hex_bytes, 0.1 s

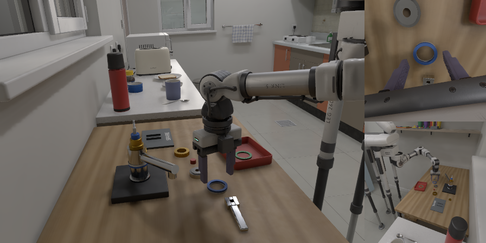R 71 369 600, 0 100 0, 90 0 45, 66. Base. Camera 413, -2 35 94, 100 5 0

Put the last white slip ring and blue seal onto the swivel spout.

7FD80287680080080065D800800800
